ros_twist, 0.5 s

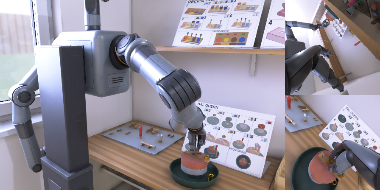R 338 -328 132, 0 0 -100, 98 20 0, 22, tips 16 28 124, 25 66 125, 6 67 125, -13 40 67. L 92 265 114, 88 34 32, -28 93 -22, 96, tips 17 13 122, 29 -106 123, 6 -107 125, -18 -107 121. Base. Camera -547 -792 614, 73 64 -23, 66 -75 0

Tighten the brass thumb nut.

right_twist: {linear: {x: 0.003, y: -0.001, z: -0.003}, angular: {x: 0.00, y: -0.01, z: -2.00}}
right_gripper: {position: 0.004}
right_thumb: {thumb_x: 0.001, thumb_y: 0.031, thumb_z: -0.009}
right_index: {index_x: -0.002, index_y: -0.015, index_z: -0.006}
right_middle: {middle_x: 0.000, middle_y: -0.014, middle_z: -0.006}
right_ring: {ring_x: 0.000, ring_y: 0.000, ring_z: -0.011}
left_twist: {linear: {x: 0.000, y: 0.000, z: 0.000}, angular: {x: 0.00, y: 0.00, z: 0.00}}
left_gripper: {position: 0.096}
left_thumb: {thumb_x: 0.000, thumb_y: 0.000, thumb_z: 0.000}
left_index: {index_x: 0.000, index_y: 0.000, index_z: 0.000}
left_middle: {middle_x: 0.000, middle_y: 0.000, middle_z: 0.000}
left_ring: {ring_x: 0.000, ring_y: 0.000, ring_z: 0.000}
cmd_vel: {linear: {x: 0.000, y: 0.000}, angular: {z: 0.000}}
